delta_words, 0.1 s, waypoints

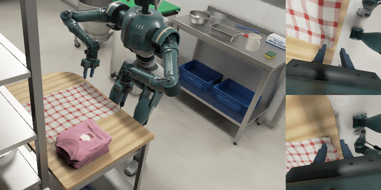R -208 1038 1589, -11 99 -10, 72 15 68, 40. L 15 1036 1366, -10 99 -9, 71 13 69, 42. Base. Camera 1892, 8 58 81, 99 -14 0

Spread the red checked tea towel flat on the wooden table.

R left 2 up 12 near 2 tipaway 1 tipright 1 open 4 L left 2 up 11 near 2 tipaway 0 B500500500
